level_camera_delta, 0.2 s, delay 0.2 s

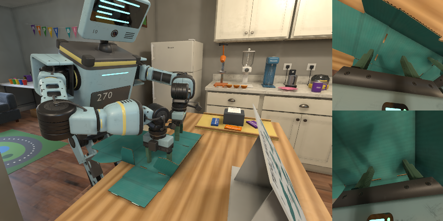R -34 409 596, 0 100 0, 88 0 -48, 80. L 57 353 742, -1 100 -1, -26 -1 -97, 76. Base. Camera 1274, 0 30 95, 100 1 0

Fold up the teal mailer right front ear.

R501516499500500500500 L588457515500513500431 B500500500
